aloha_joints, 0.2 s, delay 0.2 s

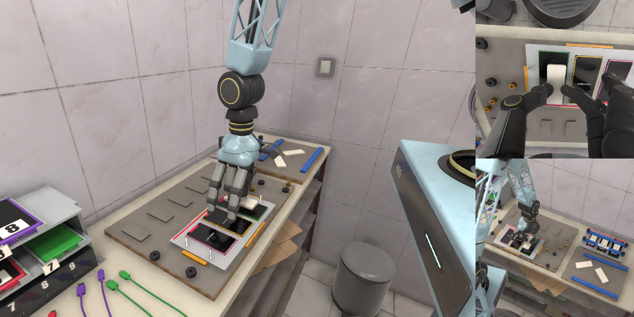R joints 12 31 -2 134 4 16 -98, 503 -107 74, -1 0 -100, 16 99 0, 13, tips 0 -15 176, 30 95 176, 0 22 178, -30 94 176. Torso joints 481. Camera 309 418 447, 33 -84 -43, -93 -37 1
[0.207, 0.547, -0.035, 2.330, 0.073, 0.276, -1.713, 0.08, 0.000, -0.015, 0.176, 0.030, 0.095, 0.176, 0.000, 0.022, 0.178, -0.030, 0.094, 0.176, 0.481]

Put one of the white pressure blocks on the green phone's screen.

[0.225, 0.561, -0.027, 2.329, 0.074, 0.265, -1.721, 0.00, 0.000, -0.007, 0.173, 0.030, 0.095, 0.177, 0.000, 0.009, 0.174, -0.030, 0.094, 0.176, 0.481]
